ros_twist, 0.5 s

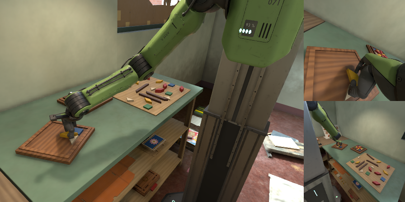R 349 -548 34, 4 -2 -100, -35 -94 1, 13, tips 17 27 107, 17 65 108, 6 44 64, -10 42 58. Base. Camera 724 74 572, -75 -46 -47, -56 82 9

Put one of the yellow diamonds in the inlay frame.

twist: {linear: {x: 0.001, y: -0.001, z: -0.006}, angular: {x: 0.01, y: 0.00, z: 0.00}}
gripper: {position: 0.000}
thumb: {thumb_x: -0.001, thumb_y: -0.003, thumb_z: 0.001}
index: {index_x: 0.000, index_y: 0.004, index_z: 0.001}
middle: {middle_x: 0.000, middle_y: 0.000, middle_z: 0.000}
ring: {ring_x: 0.000, ring_y: 0.000, ring_z: 0.000}
cmd_vel: {linear: {x: 0.000, y: 0.000}, angular: {z: 0.000}}
